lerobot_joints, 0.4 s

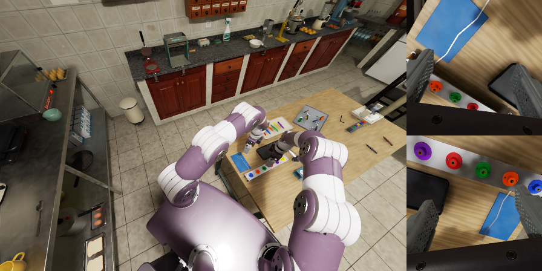R joints -14 58 15 67 0 39 -76, 548 -70 956, 1 0 -100, -100 0 -1, 94. L joints -13 58 16 65 0 41 -77, 550 78 957, 0 0 -100, 100 1 0, 94. Torso joints 849. Base. Camera 3 44 1715, 47 35 -81, 60 -80 0
{"right_j1.pos": -13.7, "right_j2.pos": 58.5, "right_j3.pos": 15.2, "right_j4.pos": 66.6, "right_j5.pos": -0.1, "right_j6.pos": 39.2, "right_j7.pos": -76.1, "right_grip.pos": 100, "left_j1.pos": -12.9, "left_j2.pos": 58.2, "left_j3.pos": 16.5, "left_j4.pos": 64.6, "left_j5.pos": 0.1, "left_j6.pos": 40.7, "left_j7.pos": -76.8, "left_grip.pos": 100, "t1.pos": 849.3, "forward.pos": 0.0, "left.pos": 0.0, "turn_left.pos": 0.0}

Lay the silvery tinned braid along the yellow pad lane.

{"right_j1.pos": -16.7, "right_j2.pos": 59.5, "right_j3.pos": 17.4, "right_j4.pos": 67.9, "right_j5.pos": -0.2, "right_j6.pos": 34.9, "right_j7.pos": -63.6, "right_grip.pos": 100, "left_j1.pos": -10.3, "left_j2.pos": 62.0, "left_j3.pos": 16.7, "left_j4.pos": 62.3, "left_j5.pos": 0.0, "left_j6.pos": 39.2, "left_j7.pos": -88.7, "left_grip.pos": 100, "t1.pos": 849.2, "forward.pos": 0.0, "left.pos": 0.0, "turn_left.pos": 0.0}
